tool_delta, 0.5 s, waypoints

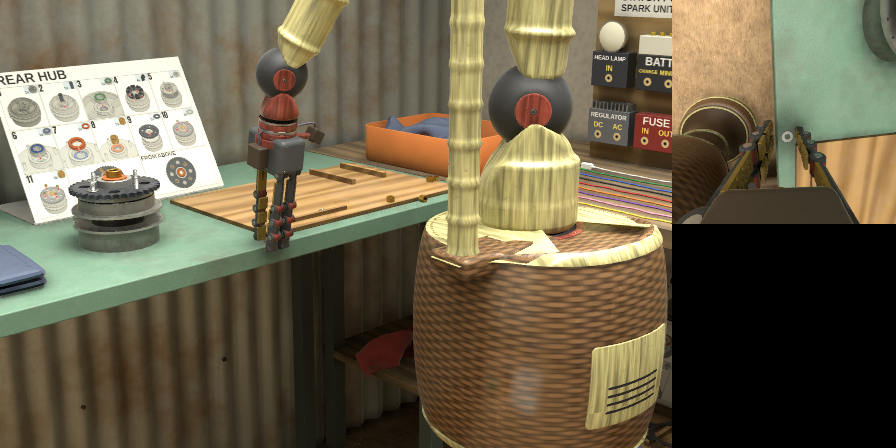R -120 448 1522, -12 98 13, -67 -18 72, 35. Base. Camera 1306, 0 27 96, 100 1 0

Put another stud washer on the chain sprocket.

R500497502 B500500500
